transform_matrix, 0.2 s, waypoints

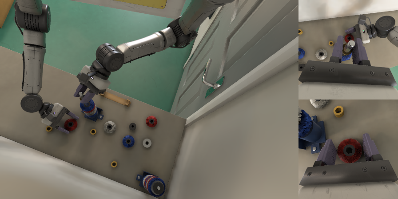R 310 -204 23, 30 78 -54, 94 -35 1, 60. L 244 -122 227, 68 -49 -55, -58 -82 1, 24. Base. Camera 459 55 841, -36 9 -93, -9 99 13
right matrix: 0.188 0.935 0.300 0.310 0.510 -0.354 0.784 -0.204 0.839 0.006 -0.544 0.023; gripper: 0.060
left matrix: 0.449 -0.579 0.681 0.244 -0.310 -0.815 -0.489 -0.122 0.838 0.008 -0.545 0.227; gripper: 0.024
base: 0.000 0.000 0.000

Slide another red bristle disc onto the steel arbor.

right matrix: 0.193 0.937 0.292 0.310 0.510 -0.350 0.786 -0.204 0.838 -0.003 -0.545 0.023; gripper: 0.057
left matrix: 0.449 -0.579 0.681 0.244 -0.311 -0.815 -0.489 -0.122 0.838 0.008 -0.546 0.188; gripper: 0.022
